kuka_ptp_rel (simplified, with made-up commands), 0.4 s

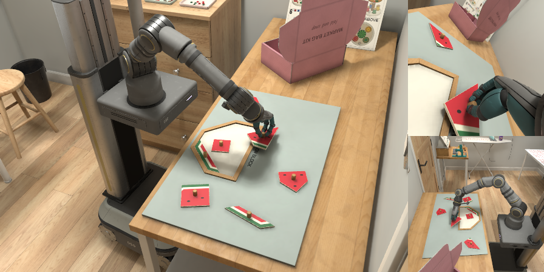R joints 32 41 26 86 26 52 -96, 542 -5 55, 1 1 -100, 39 92 1, 6, tips 13 31 104, 18 49 105, 3 49 105. Torso joints 466. Base. Camera 916 -922 884, -42 64 -65, 86 51 -5

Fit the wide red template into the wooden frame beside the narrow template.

PTP_REL {A1 9.35, A2 1.53, A3 -1.63, A4 -1.82, A5 -2.20, A6 8.50, A7 -10.48}
GRIP(0.0)
SET_thumb({thumb_x -0.2, thumb_y -1.5, thumb_z 0.1})
